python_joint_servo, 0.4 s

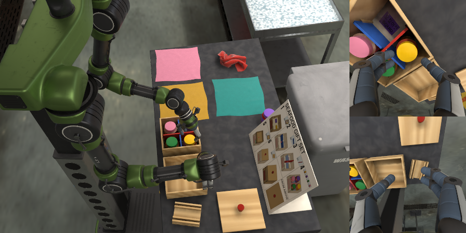R joints -3 -4 110 42 -106 96, 422 -133 245, 0 0 -100, 16 -99 0, 54, tips 0 -36 145, 12 35 147, -12 35 146. L joints -11 -26 108 21 -47 146, 341 140 125, 0 0 -100, 81 -58 0, 56, tips 0 37 146, 12 -36 146, -12 -36 147. Torso joints 843. Base. Camera 429 -766 1566, -9 57 -81, 100 7 -7
right.servo_j([-0.050, -0.065, 1.922, 0.733, -1.857, 1.676])
right.gripper.move(0.054)
right.move_thumb(0.000, -0.036, 0.145)
right.move_index(0.012, 0.035, 0.147)
right.move_middle(-0.012, 0.035, 0.146)
left.servo_j([-0.194, -0.447, 1.889, 0.371, -0.824, 2.545])
left.gripper.move(0.056)
left.move_thumb(0.000, 0.037, 0.146)
left.move_index(0.012, -0.036, 0.146)
left.move_middle(-0.012, -0.036, 0.147)
torso.move(0.843)
base.move(0.000, 0.000, 0.000)

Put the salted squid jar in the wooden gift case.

right.move_index(0.012, 0.036, 0.147)
left.servo_j([-0.128, -0.418, 1.948, 0.375, -0.915, 2.547])
left.gripper.move(0.072)
left.move_thumb(0.000, 0.045, 0.146)
left.move_index(0.012, -0.044, 0.146)
left.move_middle(-0.012, -0.044, 0.147)
base.move(0.000, 0.000, 0.001)
